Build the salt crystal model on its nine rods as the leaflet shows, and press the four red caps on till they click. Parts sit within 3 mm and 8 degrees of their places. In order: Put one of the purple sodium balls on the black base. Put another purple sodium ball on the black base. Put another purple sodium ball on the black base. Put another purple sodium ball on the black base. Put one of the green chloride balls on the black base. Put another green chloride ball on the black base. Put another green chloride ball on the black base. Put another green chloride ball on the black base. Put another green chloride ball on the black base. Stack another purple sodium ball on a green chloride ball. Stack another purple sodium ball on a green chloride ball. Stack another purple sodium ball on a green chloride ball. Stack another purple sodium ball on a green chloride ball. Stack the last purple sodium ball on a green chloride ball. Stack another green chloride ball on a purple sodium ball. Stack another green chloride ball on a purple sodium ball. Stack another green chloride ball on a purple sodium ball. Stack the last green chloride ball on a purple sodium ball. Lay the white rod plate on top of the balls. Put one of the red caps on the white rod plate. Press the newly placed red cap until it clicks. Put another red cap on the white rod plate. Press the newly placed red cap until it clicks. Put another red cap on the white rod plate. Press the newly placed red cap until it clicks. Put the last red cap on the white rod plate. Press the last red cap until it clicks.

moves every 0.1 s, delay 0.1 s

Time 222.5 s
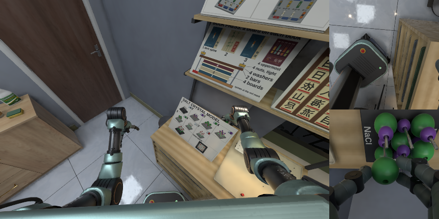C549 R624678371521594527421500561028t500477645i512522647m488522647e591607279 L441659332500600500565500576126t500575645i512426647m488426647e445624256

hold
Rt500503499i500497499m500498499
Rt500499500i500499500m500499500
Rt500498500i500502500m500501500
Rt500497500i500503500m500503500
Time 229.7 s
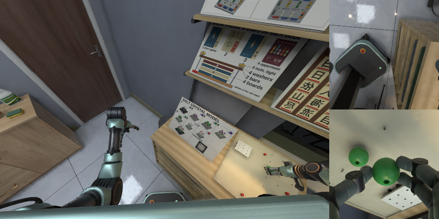C549 R663684291498597526400500493028t500478645i512523647m488524647e634571227 L441659333500600500565500576126t500575645i512426647m488426647e444624257

R474490544500505500500
R474489545500506500500
R475489546501506499500
R475489545501505499500
R475488545500505500500
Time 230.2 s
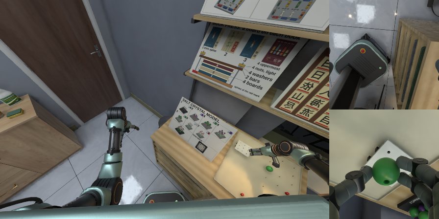C549 R649680315501597526400500503028t500478645i512523647m488524647e628585233 L441659333500600500565500576126t500575645i512426647m488426647e444624257

R475488544500505500500
R474489545501505500500
R473490544500505499500
R471491543500505499500
R470492542501505500500
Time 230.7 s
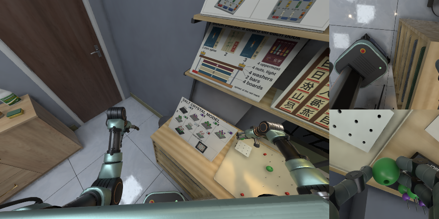C549 R636674340503597526401500513028t500478645i512523647m488524647e615602249 L441659333500600500565500576126t500575645i512426647m488426647e444624257

R469493541500505500500
R467494541500505500500
R469496536500504499500
R472497532
R479499523501501500500
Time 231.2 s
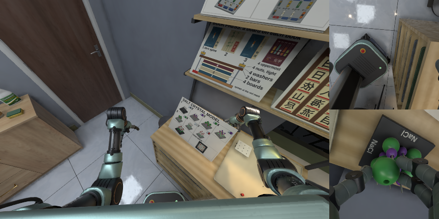C549 R620672363505597525402500521028t500478645i512523647m488523647e598608270 L441659332500600500565500576126t500575645i512426647m488426647e444624256

R487501514
R494501506
hold
hold
hold
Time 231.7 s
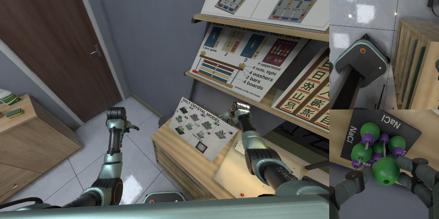C549 R613672371505596526402500522028t500478645i512523647m488523647e591607278 L441659332500600500565500576126t500575645i512426647m488426647e444624256

hold
hold
R500502498
R500506498
R499507498
R499506499
